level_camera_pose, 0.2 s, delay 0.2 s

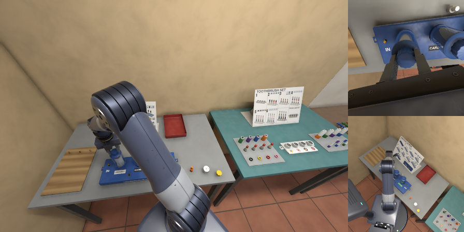R -332 620 392, 0 100 -1, 96 0 29, 36. Base. Camera 790, 0 67 74, 100 0 0
R417655348500600499596500529036 B500500500

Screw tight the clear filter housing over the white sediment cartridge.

R417655348501600500583499444001
